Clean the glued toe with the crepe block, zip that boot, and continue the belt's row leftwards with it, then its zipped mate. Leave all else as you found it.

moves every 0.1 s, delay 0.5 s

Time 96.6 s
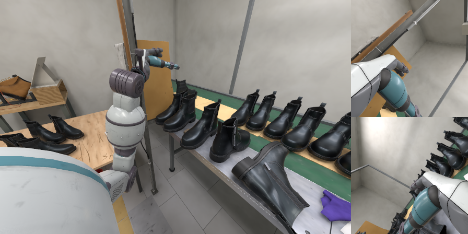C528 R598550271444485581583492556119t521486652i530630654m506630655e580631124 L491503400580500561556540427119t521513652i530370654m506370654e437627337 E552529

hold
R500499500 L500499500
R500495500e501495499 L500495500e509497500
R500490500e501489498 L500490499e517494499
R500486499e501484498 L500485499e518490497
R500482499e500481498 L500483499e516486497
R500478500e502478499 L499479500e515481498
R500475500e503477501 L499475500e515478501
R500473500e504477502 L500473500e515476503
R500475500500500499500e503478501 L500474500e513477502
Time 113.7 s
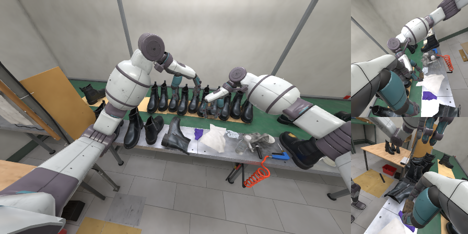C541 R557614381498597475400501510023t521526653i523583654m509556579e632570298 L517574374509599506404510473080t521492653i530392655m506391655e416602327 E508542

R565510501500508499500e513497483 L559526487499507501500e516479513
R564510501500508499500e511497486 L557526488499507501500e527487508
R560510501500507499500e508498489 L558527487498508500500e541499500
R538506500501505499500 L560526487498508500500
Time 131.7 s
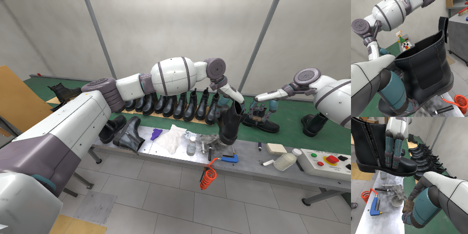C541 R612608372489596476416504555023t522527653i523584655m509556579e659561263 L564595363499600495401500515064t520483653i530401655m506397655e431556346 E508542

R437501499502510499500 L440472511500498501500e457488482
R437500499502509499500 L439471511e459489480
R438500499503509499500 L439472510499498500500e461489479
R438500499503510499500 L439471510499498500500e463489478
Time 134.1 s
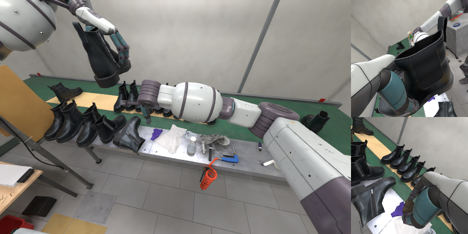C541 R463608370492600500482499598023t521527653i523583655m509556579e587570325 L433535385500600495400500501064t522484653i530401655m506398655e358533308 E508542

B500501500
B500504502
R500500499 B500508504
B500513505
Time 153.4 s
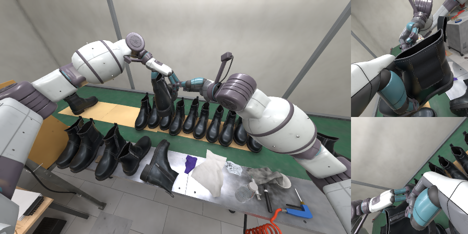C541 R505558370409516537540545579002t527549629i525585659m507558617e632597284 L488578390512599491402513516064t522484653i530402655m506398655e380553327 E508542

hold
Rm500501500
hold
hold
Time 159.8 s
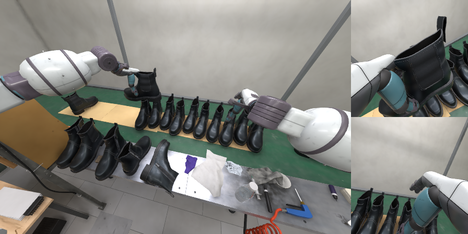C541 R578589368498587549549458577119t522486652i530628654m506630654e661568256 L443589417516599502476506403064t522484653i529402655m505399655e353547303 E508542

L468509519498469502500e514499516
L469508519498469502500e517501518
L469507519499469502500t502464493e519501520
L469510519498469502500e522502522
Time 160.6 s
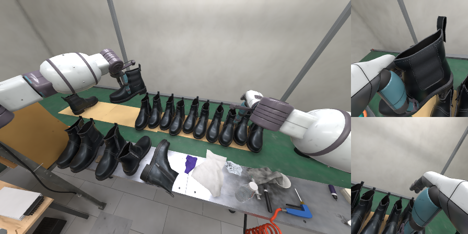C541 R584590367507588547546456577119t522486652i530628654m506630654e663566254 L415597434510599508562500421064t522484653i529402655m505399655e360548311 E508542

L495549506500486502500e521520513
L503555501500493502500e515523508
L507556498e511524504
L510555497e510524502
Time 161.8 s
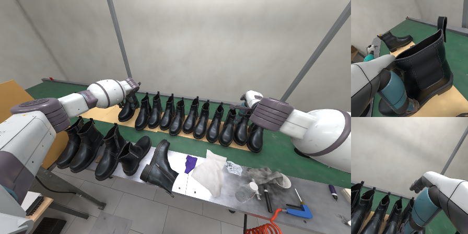C541 R584590366507588546546456577119t522486652i530628654m506630654e663566253 L403644444503600507596499473064t522484653i529402655m505399655e385567327 E508542

R499501501 L499500500
hold
hold
hold
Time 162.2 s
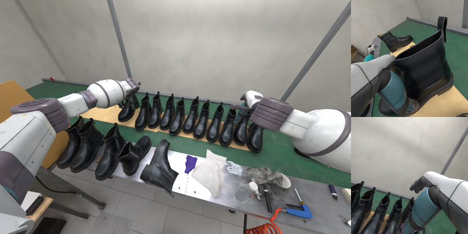C541 R584590366507588546546456577119t522486652i530628654m506630654e663566254 L403644444503600508596499473064t521484653i529402655m505398655e384567327 E508542

hold
hold
hold
hold
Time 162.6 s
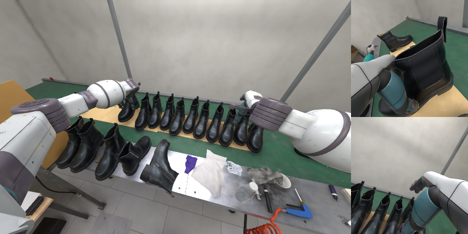C541 R583590367507588546546456577119t522486652i530628654m506630654e662566254 L403644444503600508596499473064t521484653i529402655m505398655e384567327 E508542

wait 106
Rt500505501i500499500m500499500 L506507497500499500500
Ri500496500m500495500 L513516495
Ri500497500m500494500 L515521494499499500500
Rt500503501i500504499m500499500 L513518496499499501500
Rt500501501i500506498m500498501 L507515497
Rm500499500 L503514498500499500500t501473495i500517497m500509498
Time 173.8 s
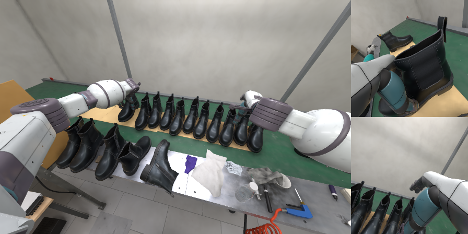C541 R583590367507588546546456577119t522486652i530628654m506630654e662566254 L403644444503600508596499473064t521484653i529402655m505398655e384567327 E508542

Ri500500499 L500508499t500491499i500506499m500503499
Lt500501500i500499500m500500501
Lm500499500
Lt500501500i500499500
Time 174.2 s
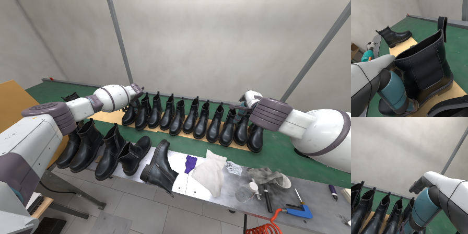C541 R583590367507588546546456577112t522492653i530622656m506626654e662566254 L409653441502600506597500475064t521484653i529402655m505398655e388571328 E508542

Lm500499500
L500501500t500502500i500498500m500498500
Lt500506500i500495500m500495500
Lt501505500i500494500m500495499
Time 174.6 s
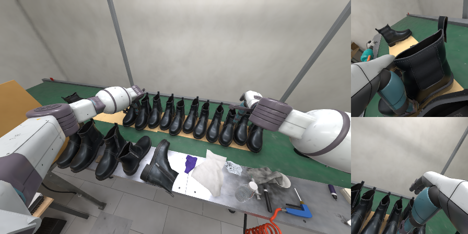C541 R583590367507588546546456577112t522492654i530624654m506625654e662566254 L409656442502600507597500476067t521486653i530400654m505397655e389573329 E508542

Lt500502500i500497500m500498499
L500496500t500498500i500501500m500501500
L499477498i500501500m500503500e491486499
L499457496t500498500i500501500m500503500e485477497
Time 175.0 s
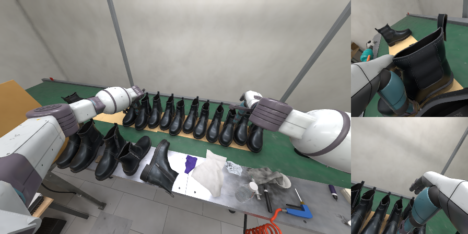C541 R583590367507588546546456577112t522492654i530624654m506625654e662566254 L409656441502600507597500476071t521488653i530398654m505395655e389573328 E508542

L498445495e483475496
L498446492t500502500i500497500m500499500e484477495
L498449487t500505500i500495500m500495500e482478493
L498451481e478479488
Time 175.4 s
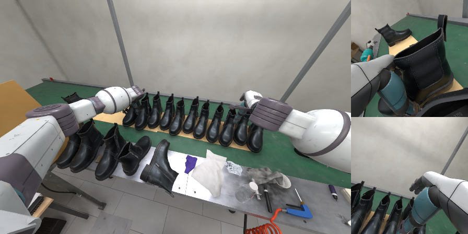C541 R583590367507588546546456577112t522492654i530624654m506625654e662566254 L409655441502600506597500476076t521490653i530395654m505392654e389573328 E508542

R500500500 L497463464e470485480
L496476449e463490472
L495485440499499500500e462493467
L496488438e464494466
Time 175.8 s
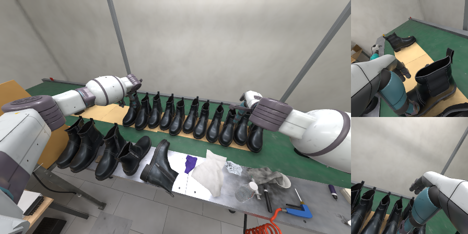C541 R583590367507588546546456577112t522492654i530624654m506625654e662566254 L408633438502600507597500476076t521490653i530394654m505394654e382564327 E508542

L496490438e467494466
L496494438e469495466
L496496438498499499500e472494465
L496500437e474495464
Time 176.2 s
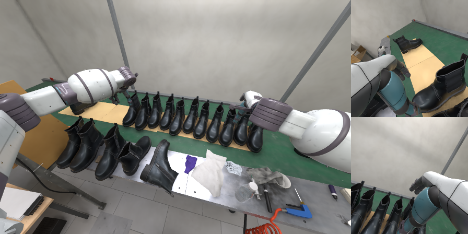C541 R583590367506588546546456577112t522492654i530624654m506625654e662566254 L407619421502600508597500476084t521494653i530390654m505390654e369557318 E508542

L496504437498499500500e476495465
L495510437e478496465
L495511439498499500500e480496464
L496510439e481494463
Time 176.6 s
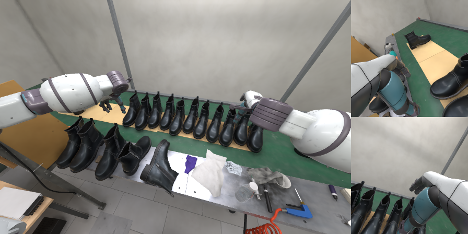C541 R583590367506588546546456577112t522492654i530624654m506625654e662566254 L405615395501600508597501477084t521494653i530390654m505390654e354554303 E508542

L496512438e482493463
L496512442499499500500
L497506464
L499502487
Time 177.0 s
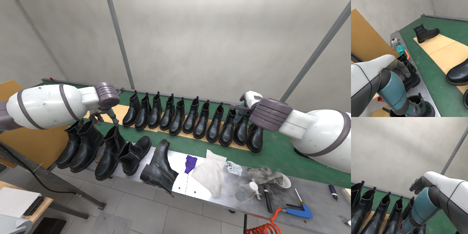C541 R583590367506588546546456577112t522492654i530624654m506625654e662567254 L403617368501600508598501478084t521494653i530390654m505390654e343552287 E508542

hold
hold
hold
L500500499
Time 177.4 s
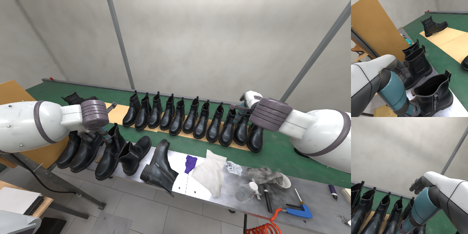C541 R583590367506588547546456577112t522492654i530624654m506625654e662566254 L402621344501600508598501479084t521494653i530390654m505390654e336550272 E508542

R499498498 L500500498
L500500498
hold
hold
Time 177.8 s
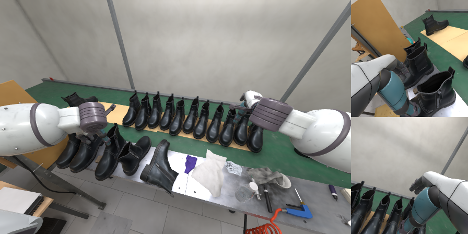C541 R583590367507588546546456577112t522492654i530624654m506625654e662566254 L401622342501600507598500479084t521494653i530390654m505390654e335549269 E508542

hold
hold
L500520496501499499500t500498500i500501500
L501539492503498499500t500495500i500504500m500502500
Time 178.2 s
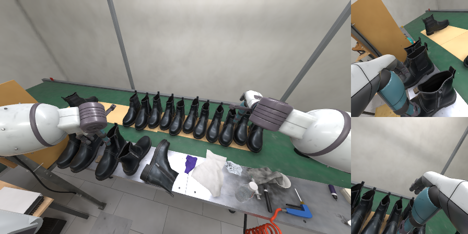C541 R583590367507588547546456577112t522492654i530624654m506625654e662566254 L401622342501600507598500479084t521494653i530390654m505390654e335549270 E508542

L501545494503498500500t500498500i500501500
L501540499502499500500t500497500i500502500
L501538501t500501500i500499500
L501536502501500500500
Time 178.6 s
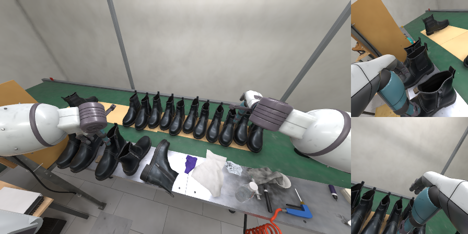C541 R583590367507588546546456577112t522492654i530624654m506625654e662566254 L401622342501600508598500479084t521494653i530390654m505389654e335549270 E508542

L501535504e506510511
L501532504t500499500i500502500m500502500
L500519502t500495500i500505500m500505500
L500507500i500505500
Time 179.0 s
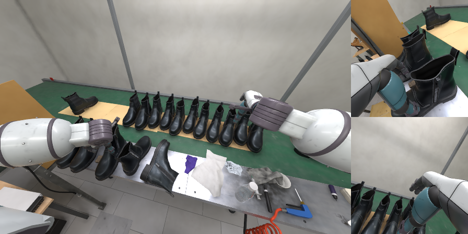C541 R583590366507588546546456577112t522492654i530624654m506625654e662566254 L402641340502599510598500481078t521491653i530393654m505391654e336554271 E508542

Lt500501500i500505500m500505500
Lt500501500i500505500m500505500
Li500505500m500505500
Li500505500m500505500
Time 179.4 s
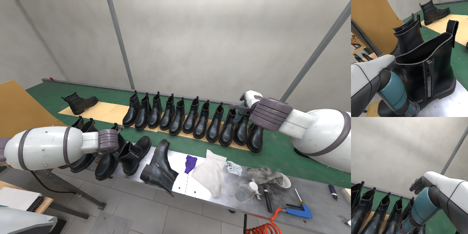C541 R583590366507588546546456577112t522492654i530624654m506625654e662566254 L402655342502599511598500481078t521491653i530393654m505392654e339559275 E508542

Li500505500m500505500
Li500505500m501500500
Lt500498500i501500500m501500500
Lt501485500i500507499m500504499
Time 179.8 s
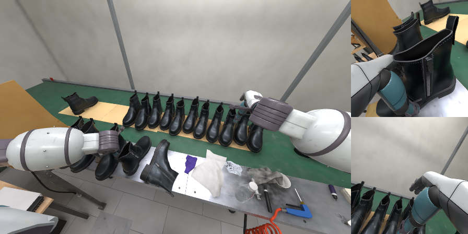C541 R583590367507588546546456577112t522492654i530624654m506625654e662566254 L402655342502599511598500481072t521492653i530400654m505399654e339560276 E508542

Lt502472498i500515498m500509498
L500498500t502463495i499522496m500513497
L500489501t502465495
L501477503t502464494i500524495m500515497
L502460509i500524495
L503448518
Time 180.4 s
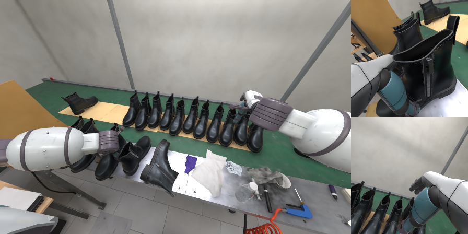C541 R583590366507588546546456577112t522492654i530624654m506625654e662566254 L402655342502599511598500481068t521491653i530403655m506401655e339560276 E508542

L502451533
L500462548e508494520
L499471558e512497527
L498475562e515499530
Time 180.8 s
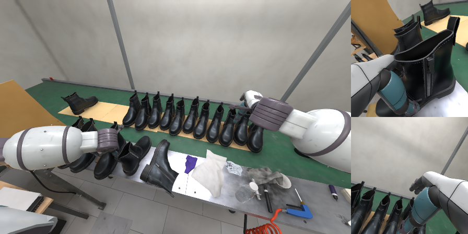C541 R583590366507588546546456577112t522492654i530624654m506625654e663566254 L402651342502599511598500481065t521489653i530404655m506402654e338559275 E508542

L497477561e516500529
L495478560e517500529
L490482560e516499526
L483490560501501500500e515501523
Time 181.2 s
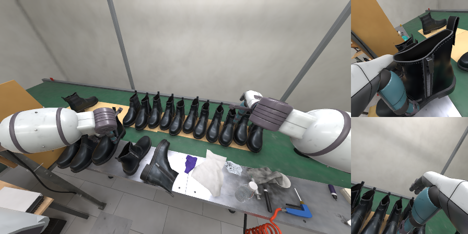C541 R583590367507588547546456577112t522492654i530624654m506625654e662566255 L403632356502599511598500481065t521489653i530405655m506402654e339555279 E508542

L475496559502502500500e513501519
L469501557502502500500e513501517
L465506554502502500500e513502517
L464507553502502500500e515503518
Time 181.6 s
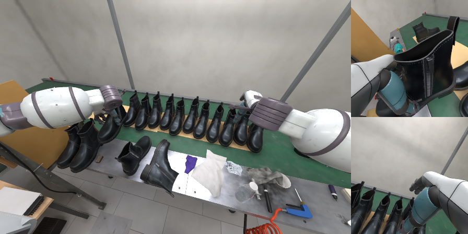C541 R583590367507588547546456577112t522492654i530624654m506625654e662566254 L401622382502599510598500481065t521489653i530405655m506402654e347555292 E508542

L465511552502502501500e518506520
L469513552502502501500e522507523
L480524549502502501500e529511527
L492536545e535517529
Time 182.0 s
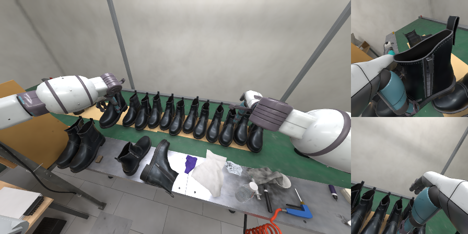C541 R583590366507588546546456577112t522492654i530624654m506625654e662566254 L392621407503600509598499480065t521489653i530405655m506402654e353555301 E508542

L504542540e539521529
L510544531e540522526
L509528518e525514515
hold
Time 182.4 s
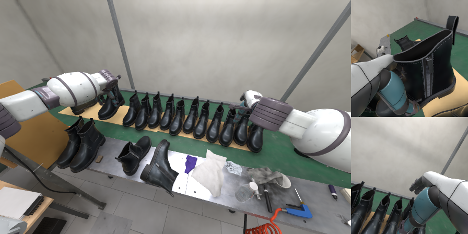C541 R583590367507588547546456577112t522492654i530624654m506625654e663566254 L378625430504600509597499477065t521489653i530405655m506402654e362557311 E508542

L499500498
hold
L501501499
L506508499
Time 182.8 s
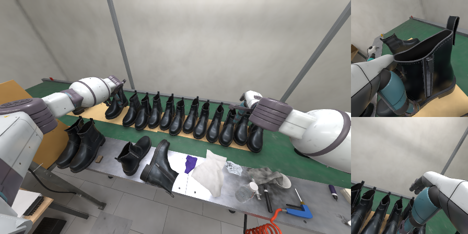C541 R583590366507588546546456577112t522492654i530624654m506625654e662566254 L377643447504600509597498476065t521489653i530405655m506402654e379565324 E508542

L511515497
L512518496
L510517496
L506514497
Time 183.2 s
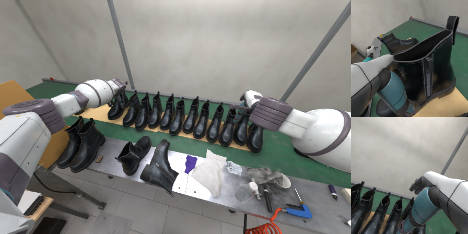C541 R583589367507588547546456577112t522492654i530624654m506625654e663566254 L378645449503599511597500476065t521489653i530405655m506402654e382566326 E508542

L502512499t502472497i499518497m500510498
L500508499t500491500i500506500m500504500
Lt500501500i500499500m500499500
hold
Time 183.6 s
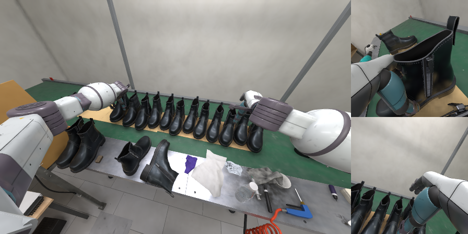C541 R583590366507588546546456577112t522492654i530624654m506625654e662566254 L381651448503599511597500476065t521489653i530405655m506402654e382569325 E508542

Li500499500m500499500
L500500500t499500500m500499500
Lt500502500i500498500m500497500
Lt500503500i500493500m500494500
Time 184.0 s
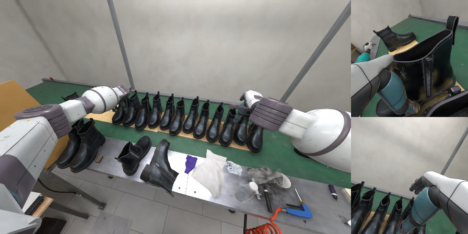C541 R583590367507588546546456577112t522492654i530624654m506625654e662566254 L383656447503599511597500476066t521490653i530404655m505402655e384572326 E508542

Lt500501500i500491500
Lt500499500i500494500m500497500
L500495500t500497500i500499500
L499476497t500496500e488486496
L498454493e479476492
L497442491e477473490
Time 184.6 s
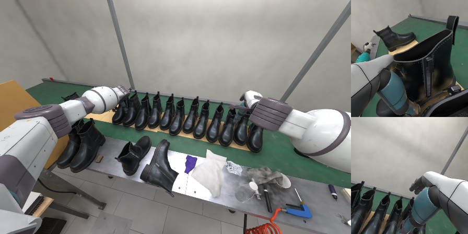C541 R583590367507588546546456577112t522492654i530624654m506625654e662566254 L383657447503599511597500476073t522493653i530400655m505398655e384572326 E508542

L499443489t500501500i500498500m500498500e479476490
L503447486502500499500e476479486
L509451481505501498500e471481479
L517460471510501497500
